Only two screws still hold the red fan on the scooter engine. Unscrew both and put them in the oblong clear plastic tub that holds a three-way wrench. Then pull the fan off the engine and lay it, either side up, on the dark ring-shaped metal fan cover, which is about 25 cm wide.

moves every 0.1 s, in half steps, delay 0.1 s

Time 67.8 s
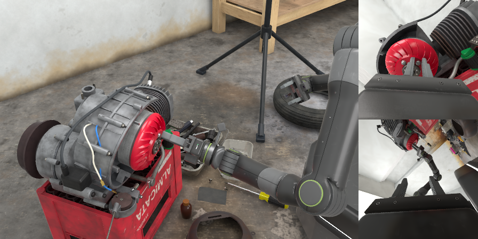C536 R595700567437477426538574445059e669674560 L480676478410481539509580560018e575665403

L500506502399478543500
L500506500399478543500
L500506500401480543489
L500504500430486531500
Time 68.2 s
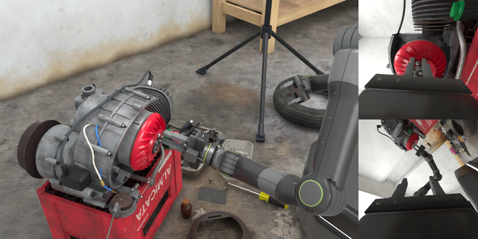C536 R595700567437477426538574444059e669674560 L480677479410481539474596488014e575666404

L500500498470494513500
L500498500521504491500
L502494500570514469500
L502490500597520459500
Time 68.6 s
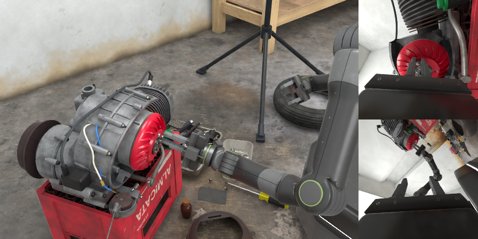C536 R595700567437477426538574444059e669674560 L480677479410480539471594481012e575666405

L502490498603522456500
L501490496603522456500
L499490496601522457510
L499492496570514469506
